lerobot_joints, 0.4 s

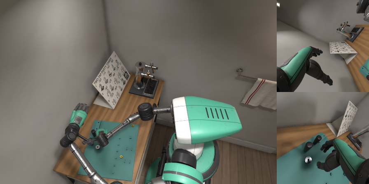R joints 74 -2 -74 62 27 -108 116, 579 16 878, 7 3 -100, 50 -87 1, 43, tips 15 18 124, 23 76 125, 6 76 125, -10 41 66, -21 39 59. L joints 89 30 -57 66 122 -60 -76, 642 29 1161, 42 -50 -76, 14 86 -49, 96, tips 15 12 123, 21 -106 124, 4 -106 125, -13 -107 122, -28 -104 102. Torso joints 249. Base. Camera 169 502 2084, 18 -62 -76, -95 -30 2
{"right_j1.pos": 74.4, "right_j2.pos": -2.4, "right_j3.pos": -74.1, "right_j4.pos": 62.4, "right_j5.pos": 26.8, "right_j6.pos": -107.8, "right_j7.pos": 115.7, "right_grip.pos": 45, "right_thumb_x.pos": 14.8, "right_thumb_y.pos": 17.6, "right_thumb_z.pos": 124.2, "right_index_x.pos": 23.5, "right_index_y.pos": 75.9, "right_index_z.pos": 125.4, "right_middle_x.pos": 6.4, "right_middle_y.pos": 75.7, "right_middle_z.pos": 125.4, "right_ring_x.pos": -10.2, "right_ring_y.pos": 40.7, "right_ring_z.pos": 66.2, "right_little_x.pos": -21.1, "right_little_y.pos": 39.0, "right_little_z.pos": 59.2, "left_j1.pos": 88.8, "left_j2.pos": 30.1, "left_j3.pos": -57.2, "left_j4.pos": 66.0, "left_j5.pos": 121.5, "left_j6.pos": -59.9, "left_j7.pos": -75.5, "left_grip.pos": 100, "left_thumb_x.pos": 15.0, "left_thumb_y.pos": 12.0, "left_thumb_z.pos": 123.1, "left_index_x.pos": 21.1, "left_index_y.pos": -105.7, "left_index_z.pos": 124.2, "left_middle_x.pos": 4.0, "left_middle_y.pos": -106.2, "left_middle_z.pos": 125.3, "left_ring_x.pos": -12.5, "left_ring_y.pos": -106.9, "left_ring_z.pos": 121.5, "left_little_x.pos": -28.1, "left_little_y.pos": -104.4, "left_little_z.pos": 102.2, "t1.pos": 248.9, "forward.pos": 0.0, "left.pos": 0.0, "turn_left.pos": 0.0}

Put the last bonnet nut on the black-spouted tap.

{"right_j1.pos": 77.5, "right_j2.pos": -12.7, "right_j3.pos": -83.6, "right_j4.pos": 43.3, "right_j5.pos": 34.6, "right_j6.pos": -97.6, "right_j7.pos": 119.7, "right_grip.pos": 45, "right_thumb_x.pos": 14.7, "right_thumb_y.pos": 17.3, "right_thumb_z.pos": 124.3, "right_index_x.pos": 23.5, "right_index_y.pos": 75.8, "right_index_z.pos": 125.4, "right_middle_x.pos": 6.4, "right_middle_y.pos": 75.8, "right_middle_z.pos": 125.3, "right_ring_x.pos": -10.2, "right_ring_y.pos": 40.8, "right_ring_z.pos": 66.0, "right_little_x.pos": -20.7, "right_little_y.pos": 39.1, "right_little_z.pos": 59.3, "left_j1.pos": 88.8, "left_j2.pos": 30.0, "left_j3.pos": -57.2, "left_j4.pos": 65.9, "left_j5.pos": 121.5, "left_j6.pos": -59.9, "left_j7.pos": -75.6, "left_grip.pos": 100, "left_thumb_x.pos": 15.0, "left_thumb_y.pos": 12.0, "left_thumb_z.pos": 123.1, "left_index_x.pos": 21.1, "left_index_y.pos": -105.7, "left_index_z.pos": 124.2, "left_middle_x.pos": 4.0, "left_middle_y.pos": -106.2, "left_middle_z.pos": 125.3, "left_ring_x.pos": -12.5, "left_ring_y.pos": -106.9, "left_ring_z.pos": 121.5, "left_little_x.pos": -28.1, "left_little_y.pos": -104.4, "left_little_z.pos": 102.2, "t1.pos": 249.4, "forward.pos": 0.0, "left.pos": 0.0, "turn_left.pos": 0.0}
